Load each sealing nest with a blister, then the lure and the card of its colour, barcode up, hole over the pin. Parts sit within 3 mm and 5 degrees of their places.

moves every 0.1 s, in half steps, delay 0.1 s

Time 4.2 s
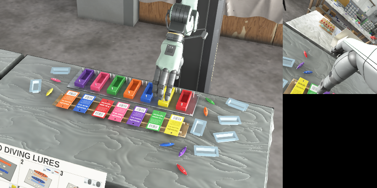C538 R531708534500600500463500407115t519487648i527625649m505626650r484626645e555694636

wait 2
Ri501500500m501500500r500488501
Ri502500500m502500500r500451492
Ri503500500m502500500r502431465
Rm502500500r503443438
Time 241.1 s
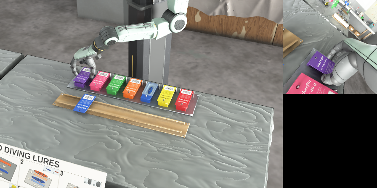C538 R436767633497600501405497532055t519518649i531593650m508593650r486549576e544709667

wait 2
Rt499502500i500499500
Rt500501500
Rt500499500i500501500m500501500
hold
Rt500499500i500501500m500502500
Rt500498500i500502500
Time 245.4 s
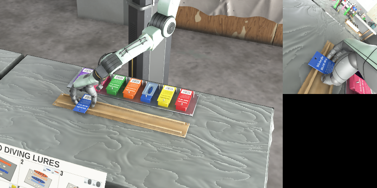C538 R441771585497600501406497533056t520518649i531593650m508593650r486549579e528703644

hold
R500498500r500500498
R500486500
R500470500500498500500i500498500m500498500
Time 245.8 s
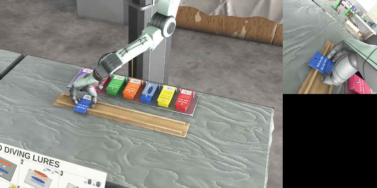C538 R441771585497600501406497533056t520518649i531593650m508594650r486549576e528703644

R504454502
R510444503
R528454506
R550472514
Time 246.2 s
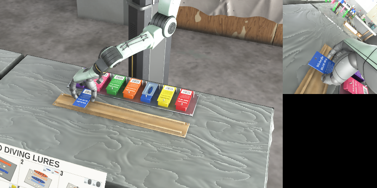C538 R443761586497600501405497532055t520518649i531593650m508593650r486549576e531705646

R581490524
R603498529
R616500534
R620502534
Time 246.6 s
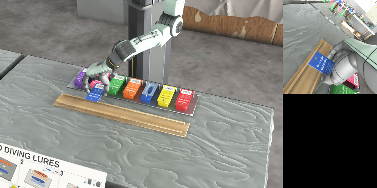C538 R461758591497600501405497532055t520518649i531593650m508593650r486549576e543709658

R622504535
R622502535
R622502535
R620502534
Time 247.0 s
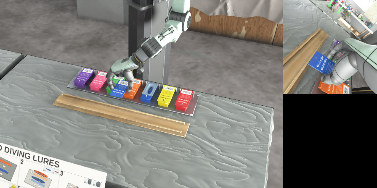C538 R485758598496600501405496532055t520518649i531593650m508593650r486549576e551710670

R611502531
R596504528
R571512521
R545522513
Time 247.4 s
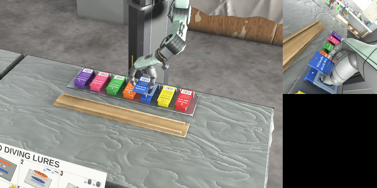C538 R511758605496600501405496532055t520518649i531593650m508593650r486549576e552709685

R522526505
R506524501
R500516500
hold
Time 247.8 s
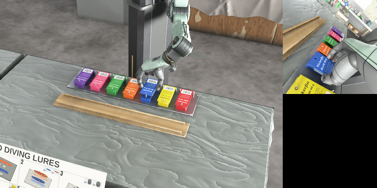C538 R515763606497600501405497532055t520518649i531593650m508593650r486549576e552708686

hold
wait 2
R500502500
R500506500499498502500
R500510500
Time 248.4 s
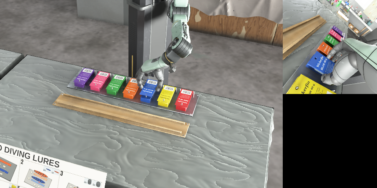C538 R515764606497600501405497532055t520518649i531593650m508593650r486549576e552708686

R502514501500500500500
R502516501
R500512500
R500508500
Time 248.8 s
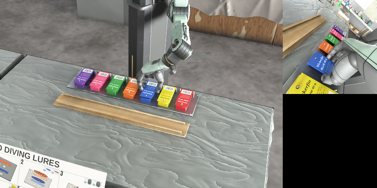C538 R515767606497600501405497532055t520518649i531593650m508593650r486549576e552708686

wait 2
Rm500499500
Rt500501500i500499500m500499500
Rt500499500i500501500m500501500
hold
Rt500499500i500501500m500501500
Rt500498500i500502500m500502500
R500498500
R500482500t500496500i500505500m500505500r500500501
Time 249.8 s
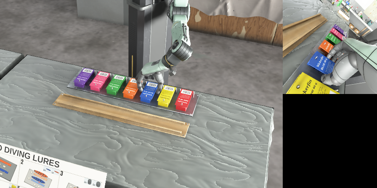C538 R515768606497600501405497532058t519517649i531594650m508595650r486549576e552708686

R497462501t500493500i500508500m500507500r500500503
R492438511m500507500r500500503
R484422525
R475416546r500500501
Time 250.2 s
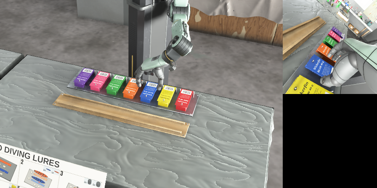C538 R514757608497600501405497532073t519510649i531602650m508603650r486549578e552708688

R469418556r500500501
R475432550
R484452533
R492476514
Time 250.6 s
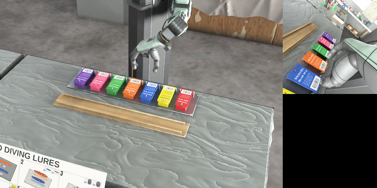C538 R508741618497600500405497532075t519509649i531603650m508603650r486549579e556707695

hold
hold
hold
hold
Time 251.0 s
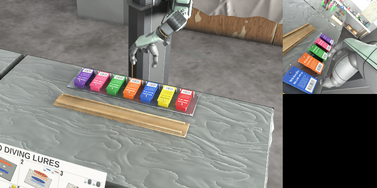C538 R508739619497600501405497532075t519509649i531603650m508603650r486549579e556707694

hold
R500500500
hold
hold
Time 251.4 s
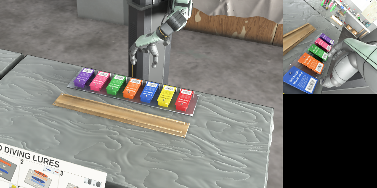C538 R508739619497600501405497532075t519509649i531603650m508603650r486549579e556707695

hold
hold
hold
hold
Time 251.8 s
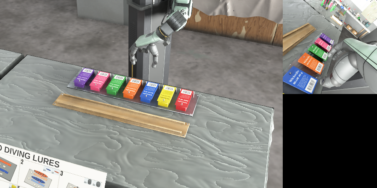C538 R508739619497600501405497532075t519509649i531603650m508603650r486549579e556707695

done
